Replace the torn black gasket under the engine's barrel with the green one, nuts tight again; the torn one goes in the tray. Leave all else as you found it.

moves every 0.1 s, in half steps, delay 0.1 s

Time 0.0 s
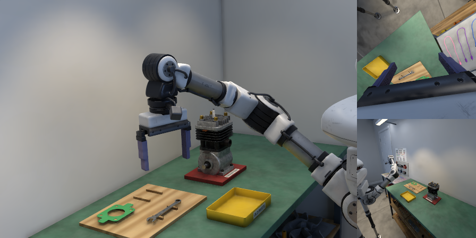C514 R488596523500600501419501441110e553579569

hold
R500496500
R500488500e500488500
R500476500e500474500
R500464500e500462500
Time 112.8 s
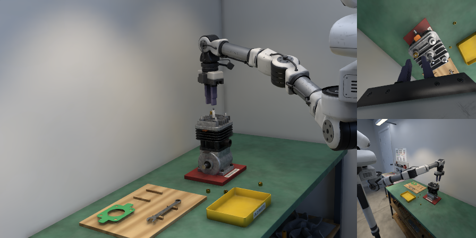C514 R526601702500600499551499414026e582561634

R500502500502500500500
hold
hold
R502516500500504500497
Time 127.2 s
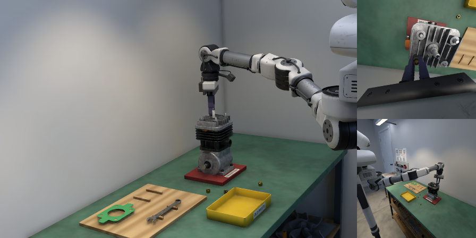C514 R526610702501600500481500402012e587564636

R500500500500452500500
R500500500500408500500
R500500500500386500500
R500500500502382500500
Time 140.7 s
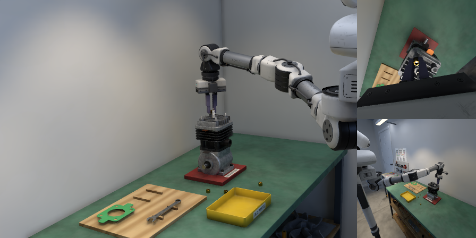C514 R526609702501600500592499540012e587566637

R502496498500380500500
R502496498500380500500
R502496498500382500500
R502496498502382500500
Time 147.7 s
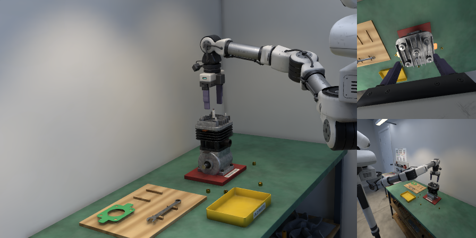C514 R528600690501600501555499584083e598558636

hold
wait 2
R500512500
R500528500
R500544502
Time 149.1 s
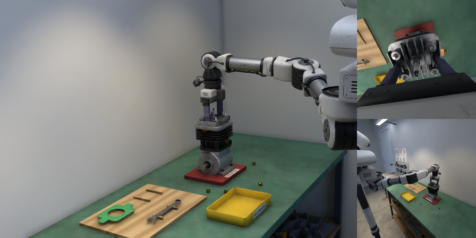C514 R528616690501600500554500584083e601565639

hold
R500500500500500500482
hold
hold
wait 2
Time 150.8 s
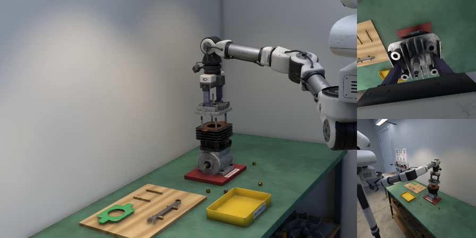C514 R529599690501600500554500584079e599558636

R589480531
R609490537
R620494540
R620496540
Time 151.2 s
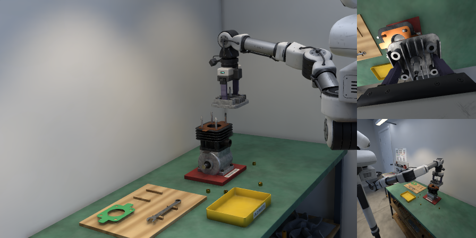C514 R551597698500600500555500584079e614557636

R616506540
R610516539
R597536534
R587554529
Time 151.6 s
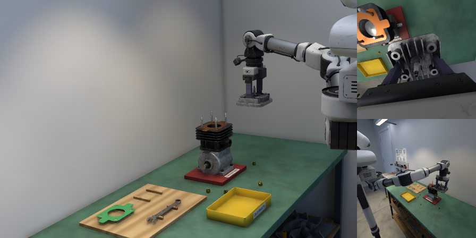C514 R574601706501600500555500584079e627560635

R572576524
R562592521
R556604519
R554608518
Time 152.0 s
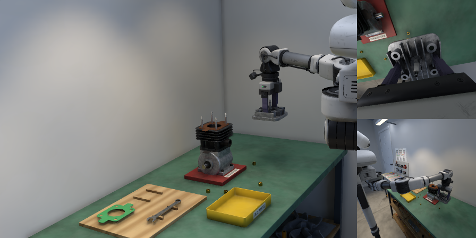C514 R588621711501600500554500584079e636569635

R548610516
R537612513
R525616508
R512614503
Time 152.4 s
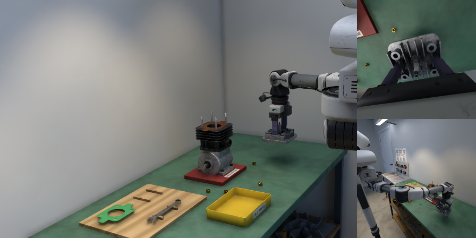C514 R596646713501600500554500584079e641582635

R504598502
R500576500
R498546500
R500524500
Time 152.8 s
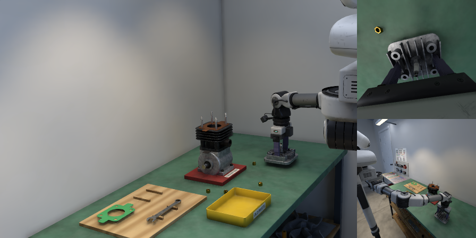C514 R597664714501600500554500584079e640591636

R502510500
R502506500
hold
hold
R500504500502500500510
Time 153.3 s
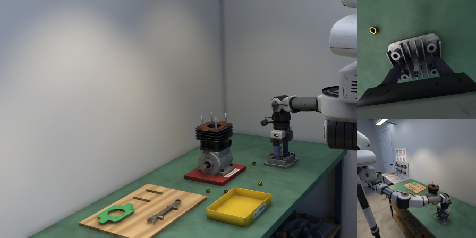C514 R597666714501600500554500584079e639592636

R500504498500500500505
hold
hold
R500480500502498500500
R500442500502494500500
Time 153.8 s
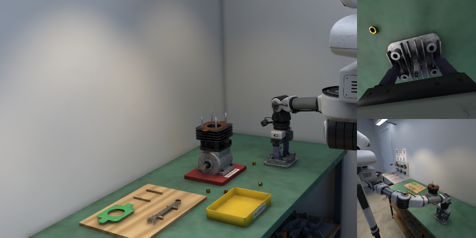C514 R597666713501600499554500584084e640591636

R500402500500484500500
R500380498500468500500
R500372500500456500500
R500368500500452500500
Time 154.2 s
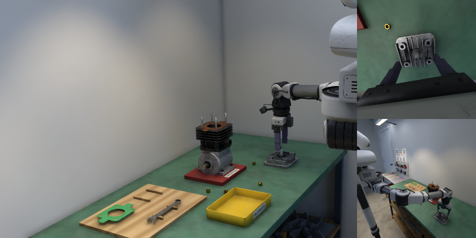C514 R597645713501600501540499592084e641579635

R500368500500452500500
R498368500500452500500
R492376499498452500500
R480388496498452498500
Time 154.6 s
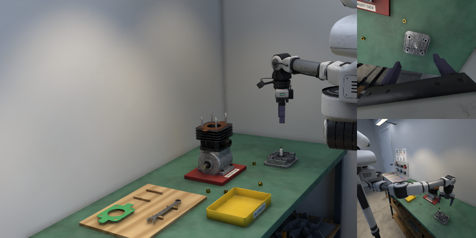C514 R597617713500600501505499600084e637567634

R461408495500454498460
R437432491500454500460
R411458487500452500460
R388480485500452500460
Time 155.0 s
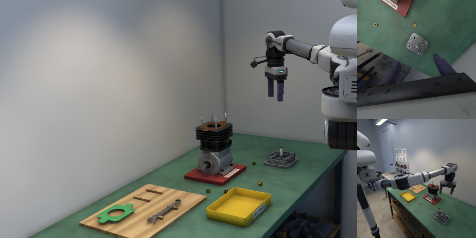C514 R587599712500600500471500596074e627560635

R376494484500454500470
R370500483500454500500
R368502483500454500500
R368502481500452500500
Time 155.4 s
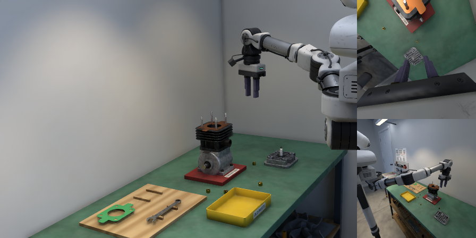C514 R560597709500600500440501580037e608561638

R386514484502454500500
R419538489502460500500
R453542496500472500500
R480522498500486500500
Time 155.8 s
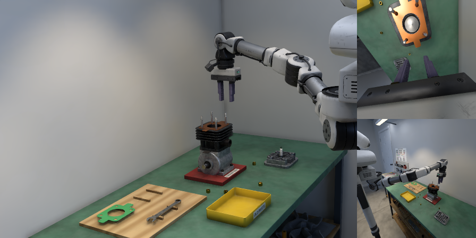C514 R539602706501600500418501557037e594564638

R496504500
R502498500
hold
R500508500
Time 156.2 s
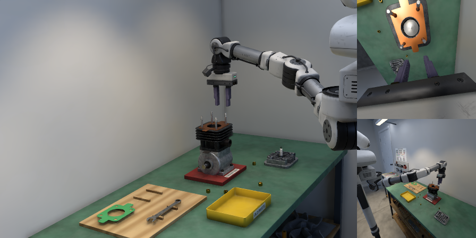C514 R538604706501600500416501554037e594564638

R500522500
R502540500
R504556500
R502560500
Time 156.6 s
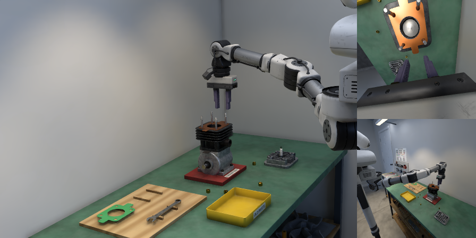C514 R538610706501600500416501554037e597568639

R500546500
R500534500
R500526500
R500520500
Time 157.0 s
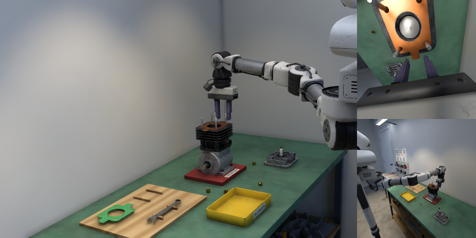C514 R538619706501600500416501554037e599572640

R500514500
hold
R500502500
R500500500500500500473
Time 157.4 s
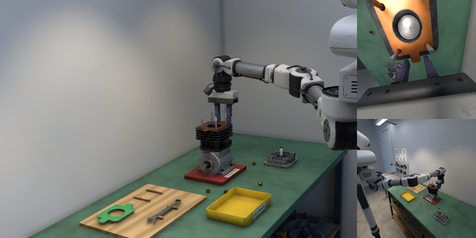C514 R538622706501600500416501554037e599573640

hold
hold
hold
hold
hold
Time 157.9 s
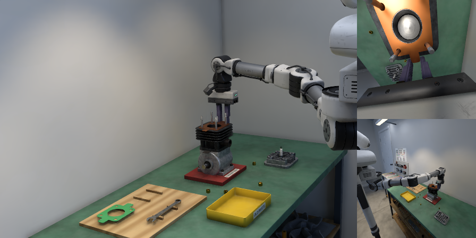C514 R538622706501600500416501554020e599573640

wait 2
R500490500
R500478500
R500458500
R500442498
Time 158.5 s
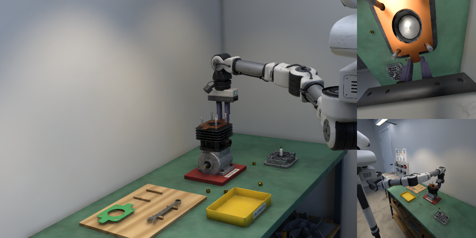C514 R538617706501600500416501554020e598571640

R498434498
R496436496
R476450480
R450466458
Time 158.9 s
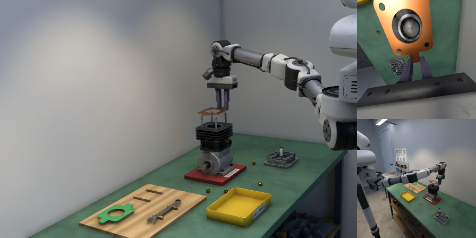C514 R536604704501600500416501555020e595565638

R424484436
R407496422
R401504416
R403510418498500502500
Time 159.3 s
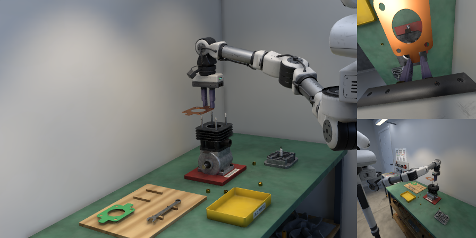C514 R518603689501600501416501555020e588563636

R407526422
R414542427
R418560431
R422572434
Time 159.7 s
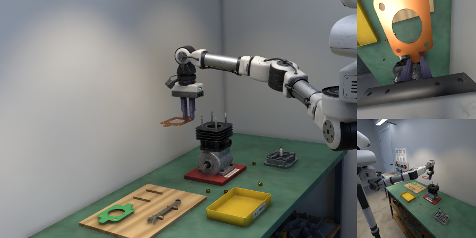C514 R499611673501600500416500555020e579566635

R427584438
R429588440
R431592442
R435594445
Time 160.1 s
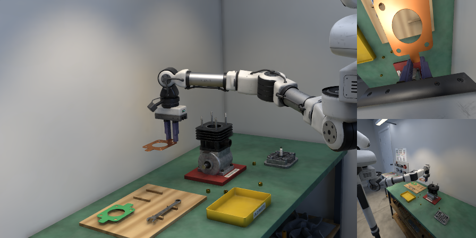C514 R484630660501600500416500554020e569575633

R448602458
R464610473
R483618485
R496614494
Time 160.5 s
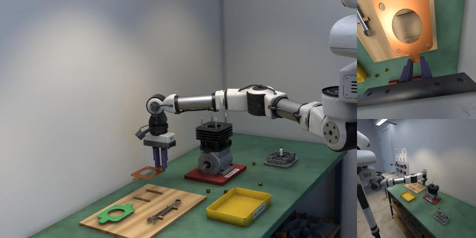C514 R475653654501600500416500554020e562587630

R500580500
R500542502
R500516500
R500510498
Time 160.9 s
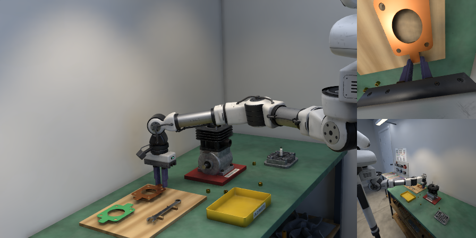C514 R476665654500600501416500554020e561593630

hold
R500502500
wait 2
R500498500500500500517
hold
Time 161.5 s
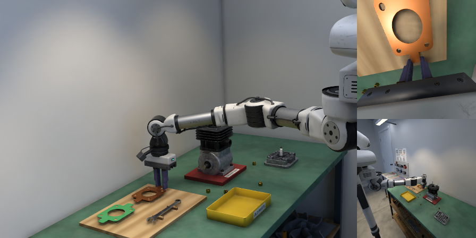C514 R476666654500600501416500554020e561594630

hold
R500500500
R500498500
R500484500
